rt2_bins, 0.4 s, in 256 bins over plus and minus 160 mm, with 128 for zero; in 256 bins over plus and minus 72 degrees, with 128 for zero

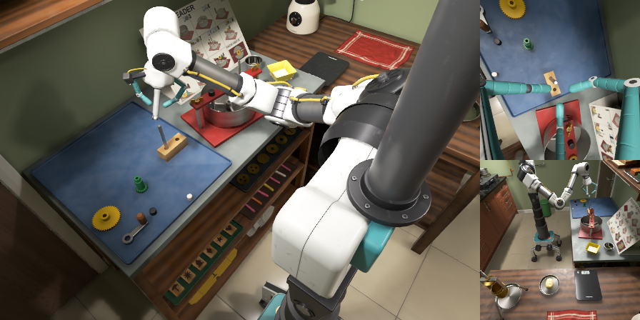R 627 -127 1035, 30 10 -95, 66 -74 13, 36, tips 0 -25 167, 21 13 168, -21 12 167. Base. Camera -32 251 1677, 42 -47 -78, -78 -63 -5

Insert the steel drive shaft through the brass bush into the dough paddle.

0 130 129 126 119 147 158 202 128 128 128 128 128 128 128 128 128 128 128 128
